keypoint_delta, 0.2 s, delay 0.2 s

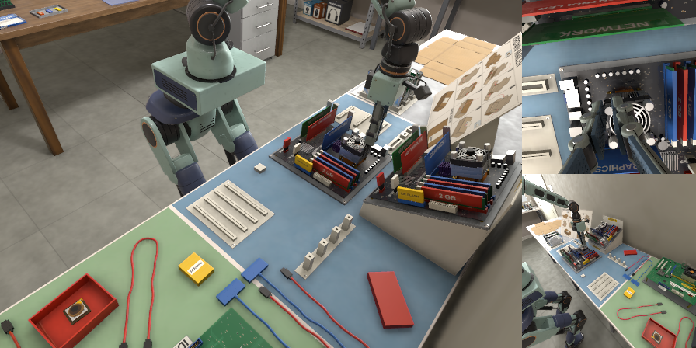R 316 535 727, 1 100 1, -57 1 -82, 10. Base. Camera 630, 3 69 73, 100 -5 0

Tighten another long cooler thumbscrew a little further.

R500501500506500509495500491 B500500500
